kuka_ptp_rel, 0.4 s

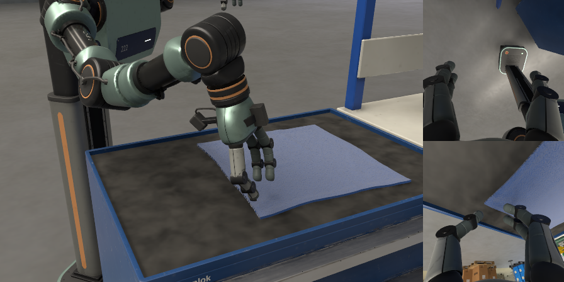R joints 59 36 54 -147 104 77, 640 -521 1023, 27 13 -95, 6 99 15, 35, tips 0 -27 146, 12 25 147, -12 25 147. L joints 19 144 128 -34 78 -69, 314 325 1220, 0 0 -100, 0 -100 0, 126, tips 0 75 145, 12 -74 147, -12 -74 147. Torso joints 691. Camera 785 -1105 1350, -33 86 -39, 94 35 -1

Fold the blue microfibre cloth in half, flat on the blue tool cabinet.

R: PTP_REL {A1 4.94, A2 -3.08, A3 -7.67, A4 -6.21, A5 -1.03, A6 -4.21}
R: GRIP(35.7)
L: PTP_REL {A1 0.10, A2 0.23, A3 0.08, A4 0.19, A5 -0.07, A6 -0.07}
